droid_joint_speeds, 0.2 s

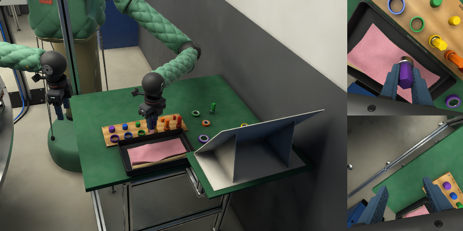R joints 86 15 -90 90 86 -89 -8, 776 136 1011, 0 0 -100, -99 12 0, 59. L joints 35 55 -31 102 63 -103 72, 738 476 912, 1 0 -100, -69 73 0, 20. Torso joints 725. Base. Camera 1693 437 1771, -76 10 -64, 7 99 7

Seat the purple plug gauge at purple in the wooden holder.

[0.00, 0.00, 0.00, 0.00, 0.00, 0.00, 0.00, 0.46, 0.19, -0.05, -0.37, 0.26, 0.07, 0.02, 0.45, 0.90, 0.000, 0.000, 0.000, 0.00]
